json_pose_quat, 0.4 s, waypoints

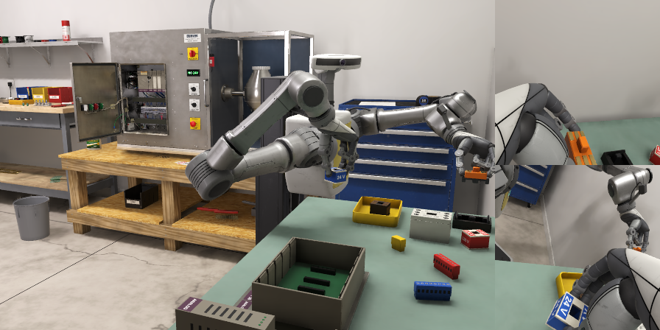R 231 -474 947, -1 0 -100, 56 83 0, 31, tips 15 27 134, 26 74 135, 7 74 135, -11 47 60. L 554 -272 931, -2 -78 -62, -100 3 -1, 29, tips 14 -19 134, 17 -82 135, 7 -48 68, -11 -47 60. Base. Camera 536 -1584 1218, -44 87 -22, 89 45 -1
{"right": {"position": [0.231, -0.474, 0.947], "rotation": [0.003, -0.290, -0.957, 0.001], "gripper": 0.031, "thumb": [0.015, 0.027, 0.134], "index": [0.026, 0.074, 0.135], "middle": [0.007, 0.074, 0.135], "ring": [-0.011, 0.047, 0.060]}, "left": {"position": [0.554, -0.272, 0.931], "rotation": [0.309, 0.626, -0.646, 0.307], "gripper": 0.029, "thumb": [0.014, -0.019, 0.134], "index": [0.017, -0.082, 0.135], "middle": [0.007, -0.048, 0.068], "ring": [-0.011, -0.047, 0.060]}, "base": [0.000, 0.000, 0.000]}

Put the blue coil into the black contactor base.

{"right": {"position": [0.375, -0.442, 0.948], "rotation": [0.007, -0.162, -0.987, -0.003], "gripper": 0.016, "thumb": [0.015, 0.046, 0.129], "index": [0.024, 0.064, 0.133], "middle": [0.007, 0.065, 0.132], "ring": [-0.011, 0.046, 0.061]}, "left": {"rotation": [0.310, 0.626, -0.646, 0.307], "gripper": 0.015, "thumb": [0.016, -0.042, 0.129], "index": [0.019, -0.059, 0.130]}}
